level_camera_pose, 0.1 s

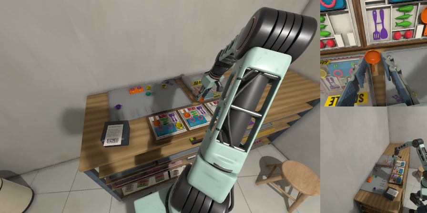R 261 523 617, -11 97 21, -89 0 -46, 37. Base. Camera 603, 0 70 71, 100 0 0
R565631404489597521411500454037 B500500500

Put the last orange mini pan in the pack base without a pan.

R578631396489597520413500451032
